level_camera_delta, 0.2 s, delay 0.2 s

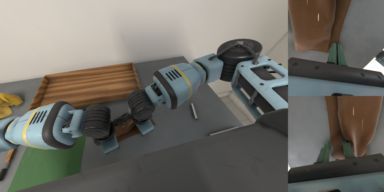R -16 483 192, -3 100 3, -53 -4 85, 32. L -129 486 132, 0 100 0, 43 0 -90, 2. Base. Head -14 52. Camera 499, 0 78 62, 100 0 0

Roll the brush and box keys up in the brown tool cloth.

R501501498500500500500 L500502499500500500502
